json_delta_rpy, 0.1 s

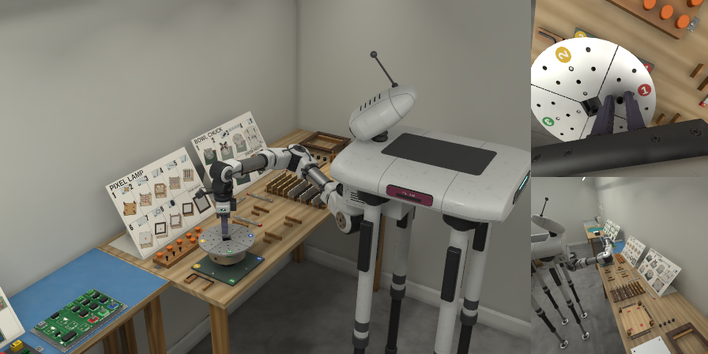R 644 205 986, 0 0 -100, 60 -80 0, 17. Base. Camera -488 1559 2063, 51 -73 -45, -82 -57 -2

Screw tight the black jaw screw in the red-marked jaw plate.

{"arm": {"position": {"x": -0.3, "y": 0.3, "z": -0.2}, "rotation": {"roll": 0.3, "pitch": 0.0, "yaw": 12.9}}}
